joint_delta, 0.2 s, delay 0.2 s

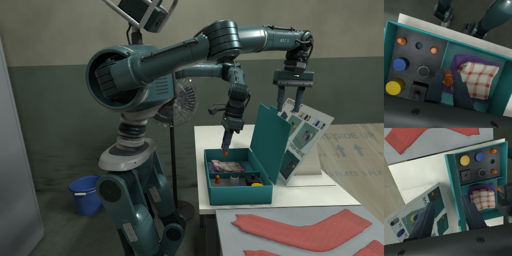R joints 108 7 -105 56 114 -93 -55, 551 -41 1131, -7 -1 -100, -98 -20 7, 45. L joints 87 18 -100 104 98 -78 98, 345 1 971, -21 -5 -98, -25 97 0, 17. Torso joints 471. Base. Camera 389 -893 1309, -18 94 -28, 98 18 -3

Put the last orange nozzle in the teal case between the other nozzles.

R504499502497502496499500 L472348488354496516474494 T494 B500500500
